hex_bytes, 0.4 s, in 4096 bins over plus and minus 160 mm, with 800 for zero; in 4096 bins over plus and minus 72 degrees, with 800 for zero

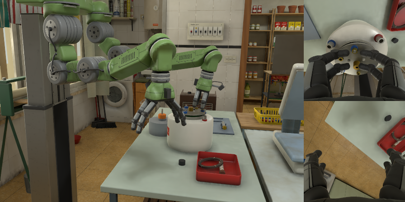R 28 275 870, 0 100 1, 87 0 50, 126, tips 19 -85 140, 18 85 140, -18 85 140, -18 -85 140. L 228 311 1284, -18 98 6, -31 0 -95, 22, tips 19 19 131, 18 -19 131, -18 -18 130, -18 18 131. Base. Camera 503, 0 21 98, 100 -1 0

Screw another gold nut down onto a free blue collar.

8008008008008008000008008008008008008008008008008008008005DC8697887EF8037A6D35800800800800800800800800800800800800800800800
